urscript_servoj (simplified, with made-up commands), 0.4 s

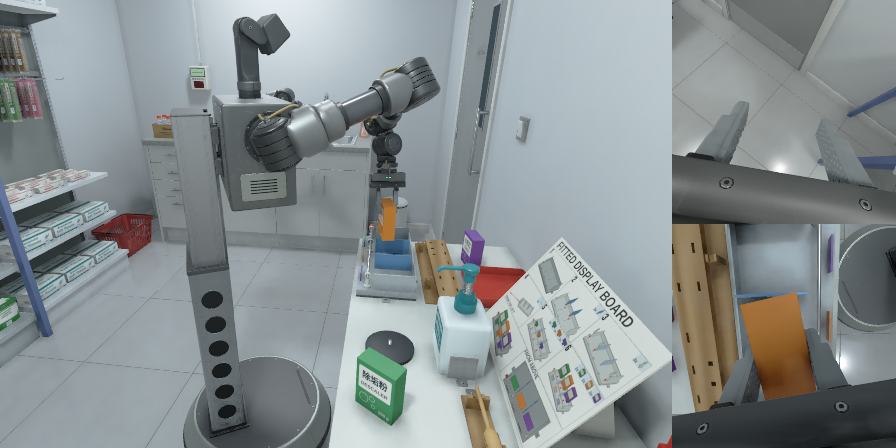R joints 112 2 -118 107 -71 19 116, 450 -105 190, -5 -24 -97, -96 29 -2, 40. L joints 115 96 -100 122 -64 -14 -67, 472 550 288, 70 0 -72, 0 -100 0, 65. Torso joints 789. Base. Camera -106 -1115 607, 32 87 -38, 94 -35 1
right: servoj([1.9621, 0.0385, -2.0638, 1.8721, -1.2403, 0.3376, 2.0311])
right: rq_move(163)
left: servoj([2.0026, 1.6722, -1.7468, 2.1272, -1.1105, -0.2360, -1.1755])
left: rq_move(104)
set_torso([0.789])
set_base([0.000, 0.000, 0.0000])

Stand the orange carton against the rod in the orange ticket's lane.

right: servoj([1.8679, 0.0028, -2.0756, 1.7875, -1.2358, 0.3399, 2.1734])
right: rq_move(169)
left: servoj([2.0022, 1.6729, -1.7476, 2.1286, -1.1089, -0.2369, -1.1756])
set_torso([0.790])
set_base([0.000, 0.000, 0.0001])
